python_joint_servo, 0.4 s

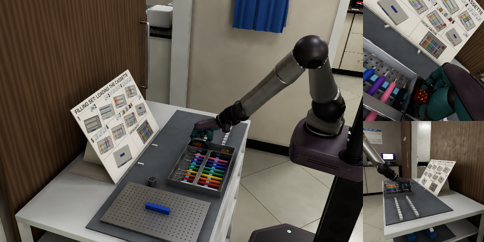R joints -69 44 -46 124 -11 -22 47, 495 200 892, 20 3 -98, 97 15 20, 15, tips 14 26 124, 15 66 126, 7 45 63, -10 43 56, -22 42 51. Torso joints 687. Base. Camera 58 1297 1646, 38 -79 -48, -89 -45 5
arm.servo_j([-1.201, 0.767, -0.800, 2.162, -0.194, -0.376, 0.826])
arm.gripper.move(0.015)
arm.move_thumb(0.014, 0.026, 0.124)
arm.move_index(0.015, 0.066, 0.126)
arm.move_middle(0.007, 0.045, 0.063)
arm.move_ring(-0.010, 0.043, 0.056)
arm.move_little(-0.022, 0.042, 0.051)
torso.move(0.687)
base.move(0.000, 0.000, 0.000)

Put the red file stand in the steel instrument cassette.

arm.gripper.move(0.022)
arm.move_thumb(0.014, 0.022, 0.124)
arm.move_index(0.015, 0.072, 0.126)
arm.move_ring(-0.011, 0.043, 0.056)
arm.move_little(-0.022, 0.042, 0.052)
